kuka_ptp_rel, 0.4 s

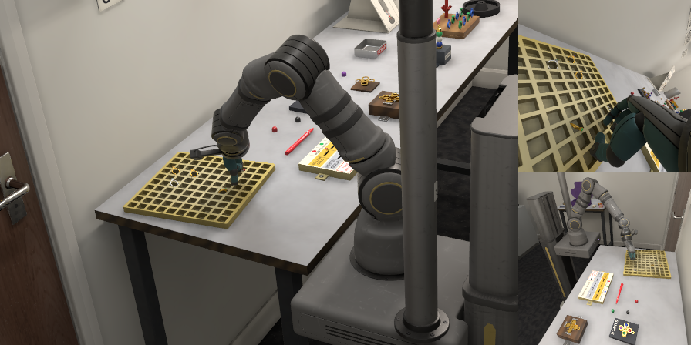R joints -25 27 -38 115 -34 24 84, 483 -143 886, 0 0 -100, 48 -88 0, 8, tips 14 25 91, 15 54 92, 5 37 62. Torso joints 526. Base. Camera -466 1201 1844, 48 -72 -50, -86 -49 -11

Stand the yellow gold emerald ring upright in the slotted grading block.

PTP_REL {A1 -0.37, A2 0.08, A3 0.01, A4 -0.10, A5 0.06, A6 0.25, A7 0.28}
GRIP(7.8)
